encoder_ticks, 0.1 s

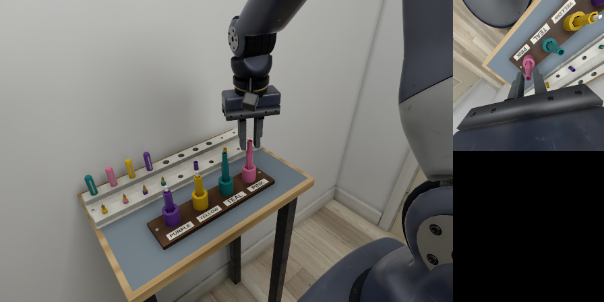R joints 13 35 97 0 48 -167, 462 -92 98, 0 0 -100, 44 90 0, 21. Torso joints 517. Base. Camera 81 258 434, 66 -49 -57, -61 -79 -3
2194,2446,3156,2046,2592,153,21,517,0,0,2048

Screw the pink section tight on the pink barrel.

2195,2444,3157,2046,2590,153,21,517,0,0,2048
